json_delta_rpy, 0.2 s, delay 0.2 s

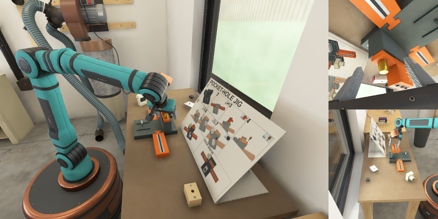R 679 -85 115, 17 50 -85, -94 34 0, 80. Camera 684 -712 512, -2 86 -50, 100 0 -4

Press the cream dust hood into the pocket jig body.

{"arm": {"position": {"x": -5.9, "y": -5.5, "z": 17.5}, "rotation": {"roll": 0.0, "pitch": 0.0, "yaw": -0.5}}}
